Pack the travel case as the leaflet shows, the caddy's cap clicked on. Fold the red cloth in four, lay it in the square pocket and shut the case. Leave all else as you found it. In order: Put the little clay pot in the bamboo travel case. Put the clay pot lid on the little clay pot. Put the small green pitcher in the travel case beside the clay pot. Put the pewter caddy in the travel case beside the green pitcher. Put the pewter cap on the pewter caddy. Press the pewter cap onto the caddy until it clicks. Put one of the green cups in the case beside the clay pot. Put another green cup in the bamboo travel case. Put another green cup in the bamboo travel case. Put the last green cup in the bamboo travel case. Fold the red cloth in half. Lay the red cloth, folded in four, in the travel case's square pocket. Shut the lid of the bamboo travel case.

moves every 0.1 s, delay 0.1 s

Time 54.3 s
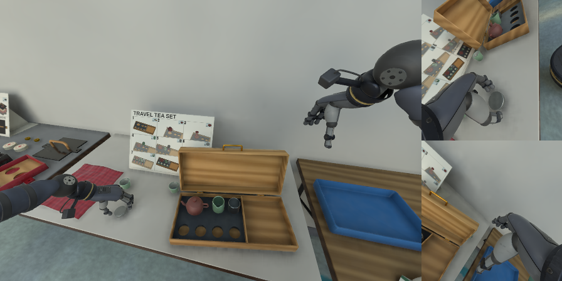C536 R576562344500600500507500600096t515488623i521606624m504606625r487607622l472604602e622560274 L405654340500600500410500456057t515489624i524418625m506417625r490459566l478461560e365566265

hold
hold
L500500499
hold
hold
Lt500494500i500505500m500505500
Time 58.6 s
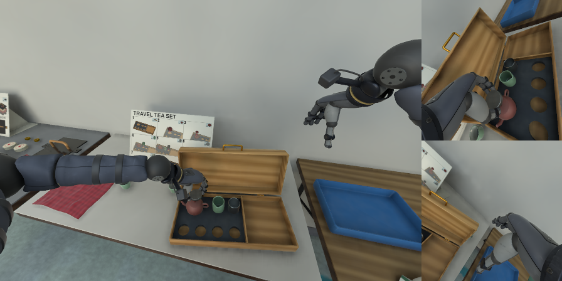C536 R576562344500600500507500600096t515488623i521606624m504606625r487607622l472604602e622560274 L487630340500600500420500441038t514480624i523427625m505427625r490457556l478459551e391560300

L554498501500496500500e547506526
L555500500500497500500e549507523
L552503500500497500500e549507519
L549508501501497499500
L536515501501497499500
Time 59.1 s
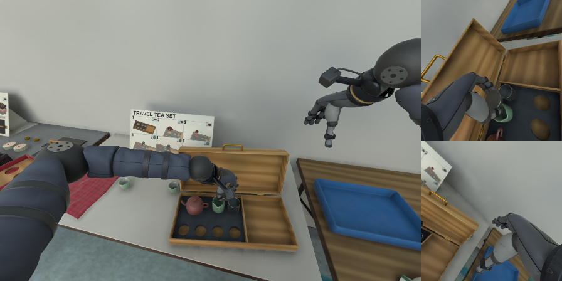C536 R576561344500600500507500600096t515488623i521606624m504606625r487607622l472604602e622560274 L516630340499600500424499435038t514480624i523427625m505427625r490457556l478459551e416562313

L516524499
L502522500
L498512500
hold
hold
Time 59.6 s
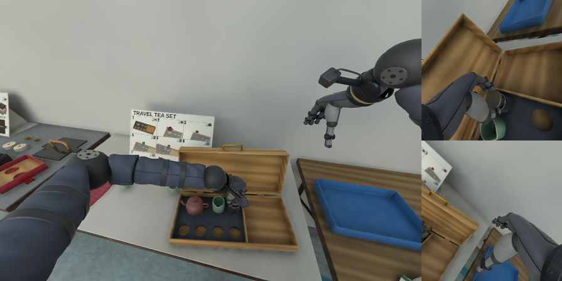C536 R576561344500600500507500600096t515488623i521606624m504606625r487607622l472604602e622560274 L523638340500600500425500434038t514480624i523427625m505427625r490457556l478459551e426569315

hold
L500500499
L499502499
L498503499
L499504499
